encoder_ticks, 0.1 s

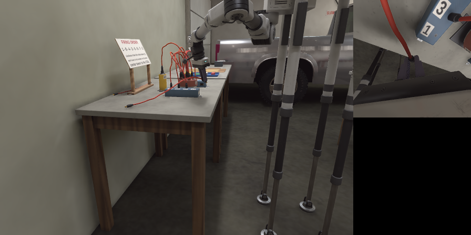R joints -73 107 101 133 -112 -69 -93, 540 13 911, -21 -18 -96, 66 -76 0, 13. Torso joints 663. Base. Camera 350 1302 1102, 26 -92 -31, -96 -26 -3
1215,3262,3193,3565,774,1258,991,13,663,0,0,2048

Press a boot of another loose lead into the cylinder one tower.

1331,3294,3109,3654,895,1226,733,0,664,0,0,2048
